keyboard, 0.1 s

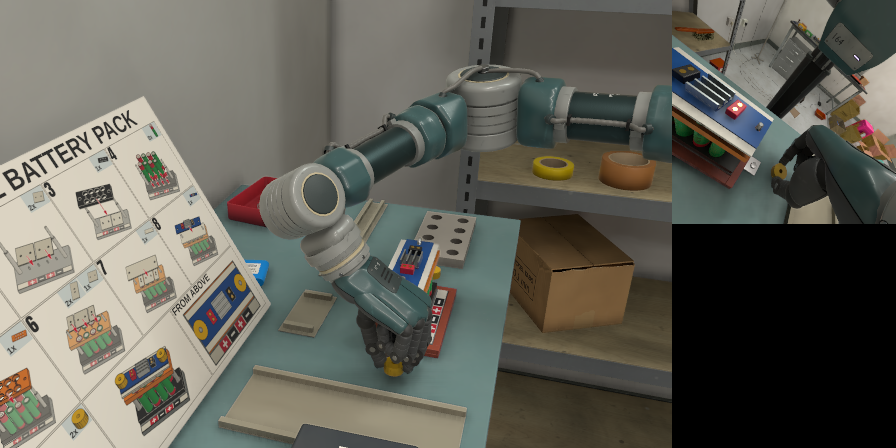R 69 492 649, 0 100 1, 96 0 -28, 7, tips 15 31 124, 15 62 125, 7 44 69, -10 40 61, -21 40 55. Base. Camera 517, 0 44 90, 100 0 0

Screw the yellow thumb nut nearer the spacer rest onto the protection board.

> a1 r17 x7
